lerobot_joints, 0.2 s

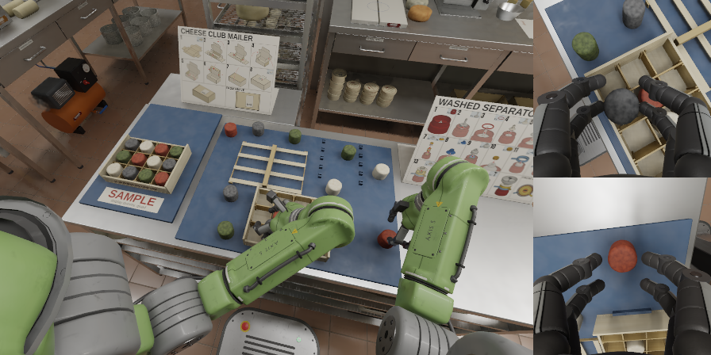R joints 15 -34 87 57 125 141 -64, 429 -288 101, 0 0 -100, -100 9 1, 45, tips 18 -30 146, 18 30 146, -18 31 146, -18 -31 146. L joints -49 -40 85 63 33 -157 -106, 370 61 128, 27 49 -83, 87 -49 -1, 37, tips 18 26 147, 18 -27 146, -18 -29 147, -18 29 147. Torso joints 773. Base. Head 12 56. Camera 102 13 748, 55 12 -83, 21 -98 0
{"right_j1.pos": 14.5, "right_j2.pos": -34.4, "right_j3.pos": 86.9, "right_j4.pos": 56.6, "right_j5.pos": 125.4, "right_j6.pos": 140.9, "right_j7.pos": -63.8, "right_grip.pos": 36, "right_thumb_x.pos": 18.4, "right_thumb_y.pos": -30.4, "right_thumb_z.pos": 146.1, "right_index_x.pos": 18.4, "right_index_y.pos": 30.5, "right_index_z.pos": 146.4, "right_middle_x.pos": -18.4, "right_middle_y.pos": 30.7, "right_middle_z.pos": 146.4, "right_ring_x.pos": -18.4, "right_ring_y.pos": -30.7, "right_ring_z.pos": 146.5, "left_j1.pos": -49.5, "left_j2.pos": -39.7, "left_j3.pos": 84.7, "left_j4.pos": 63.1, "left_j5.pos": 32.5, "left_j6.pos": -157.2, "left_j7.pos": -105.9, "left_grip.pos": 29, "left_thumb_x.pos": 18.4, "left_thumb_y.pos": 26.3, "left_thumb_z.pos": 146.6, "left_index_x.pos": 18.4, "left_index_y.pos": -26.5, "left_index_z.pos": 146.3, "left_middle_x.pos": -18.4, "left_middle_y.pos": -29.2, "left_middle_z.pos": 147.1, "left_ring_x.pos": -18.4, "left_ring_y.pos": 29.1, "left_ring_z.pos": 146.9, "t1.pos": 773.3, "forward.pos": 0.0, "left.pos": 0.0, "turn_left.pos": 0.0, "pan.pos": 11.9, "tilt.pos": 56.0}

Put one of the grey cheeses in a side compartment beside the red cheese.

{"right_j1.pos": 14.5, "right_j2.pos": -34.4, "right_j3.pos": 87.0, "right_j4.pos": 56.6, "right_j5.pos": 125.4, "right_j6.pos": 140.9, "right_j7.pos": -63.8, "right_grip.pos": 36, "right_thumb_x.pos": 18.4, "right_thumb_y.pos": -30.4, "right_thumb_z.pos": 146.1, "right_index_x.pos": 18.4, "right_index_y.pos": 30.4, "right_index_z.pos": 146.4, "right_middle_x.pos": -18.4, "right_middle_y.pos": 30.1, "right_middle_z.pos": 146.3, "right_ring_x.pos": -18.4, "right_ring_y.pos": -30.2, "right_ring_z.pos": 146.4, "left_j1.pos": -50.5, "left_j2.pos": -37.6, "left_j3.pos": 83.8, "left_j4.pos": 61.8, "left_j5.pos": 32.4, "left_j6.pos": -156.0, "left_j7.pos": -105.8, "left_grip.pos": 29, "left_thumb_x.pos": 18.4, "left_thumb_y.pos": 26.5, "left_thumb_z.pos": 146.7, "left_index_x.pos": 18.4, "left_index_y.pos": -26.8, "left_index_z.pos": 146.4, "left_middle_x.pos": -18.4, "left_middle_y.pos": -17.3, "left_middle_z.pos": 144.0, "left_ring_x.pos": -18.4, "left_ring_y.pos": 17.2, "left_ring_z.pos": 144.8, "t1.pos": 773.4, "forward.pos": 0.1, "left.pos": 0.1, "turn_left.pos": 0.0, "pan.pos": 12.1, "tilt.pos": 56.0}
